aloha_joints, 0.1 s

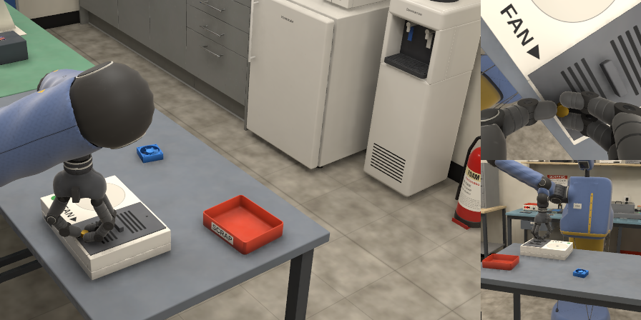R joints 128 43 -124 136 -67 14 -144, 545 -216 69, 0 -1 -100, 79 -62 0, 3, tips 0 -16 158, 15 8 159, -15 11 160. Torso joints 628. Camera 14 -1387 1020, 55 66 -51, 79 -62 5
[2.239, 0.744, -2.173, 2.371, -1.163, 0.248, -2.518, 0.02, 0.000, -0.016, 0.158, 0.015, 0.008, 0.159, -0.015, 0.011, 0.160, 0.628]

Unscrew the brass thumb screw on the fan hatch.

[2.237, 0.745, -2.172, 2.372, -1.163, 0.248, -2.578, 0.00, 0.000, -0.015, 0.158, 0.015, 0.007, 0.159, -0.015, 0.010, 0.160, 0.628]
